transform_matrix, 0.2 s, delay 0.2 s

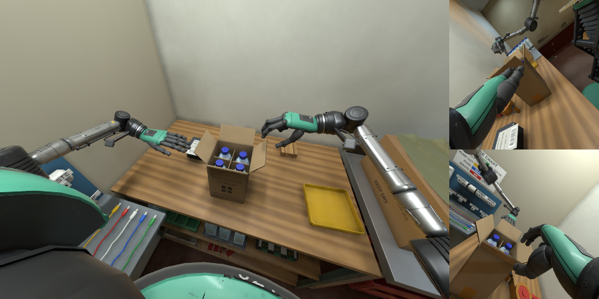R 502 -7 315, -3 57 -82, -5 82 57, 50, tips 15 14 124, 23 79 125, 6 80 125, -10 40 66, -21 39 59. L 418 374 192, 4 -41 -91, -6 91 -41, 29, tips 55 -104 74, 27 -143 97, 5 -153 102, -17 -145 98, -40 -122 85. Base. Head 18 44. Camera 79 26 648, 68 22 -70, 31 -95 0
right matrix: -0.998 -0.047 -0.032 0.502 -0.057 0.817 0.574 -0.007 -0.001 0.574 -0.819 0.315; gripper: 0.050; thumb: 0.015 0.014 0.124; index: 0.023 0.079 0.125; middle: 0.006 0.080 0.125; ring: -0.010 0.040 0.066; little: -0.021 0.039 0.059
left matrix: -0.997 -0.063 0.041 0.418 -0.075 0.909 -0.411 0.374 -0.011 -0.413 -0.911 0.192; gripper: 0.029; thumb: 0.055 -0.104 0.074; index: 0.027 -0.143 0.097; middle: 0.005 -0.153 0.102; ring: -0.017 -0.145 0.098; little: -0.040 -0.122 0.085
base: 0.000 0.000 0.000
head: 0.314 0.769

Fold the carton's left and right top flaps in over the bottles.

right matrix: -0.998 -0.047 -0.032 0.500 -0.057 0.817 0.574 0.007 -0.001 0.575 -0.818 0.294; index: 0.023 0.080 0.125; ring: -0.010 0.040 0.065
left matrix: -0.997 -0.065 0.041 0.417 -0.076 0.908 -0.412 0.342 -0.010 -0.414 -0.910 0.188; gripper: 0.030; thumb: 0.055 -0.103 0.075; index: 0.027 -0.144 0.097; little: -0.040 -0.123 0.085
